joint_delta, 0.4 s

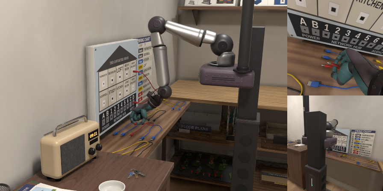R joints -11 75 14 114 13 -53 17, 462 192 53, 11 37 -92, 97 -23 2, 0, tips 18 36 106, 19 56 108, 7 45 63, -10 43 56, -22 41 51. Torso joints 865. Base. Camera -117 1757 624, 32 -92 -24, -94 -33 1

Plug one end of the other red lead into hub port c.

R488431514510724494496501t502519488i504481487m500500500r500500500l501500501
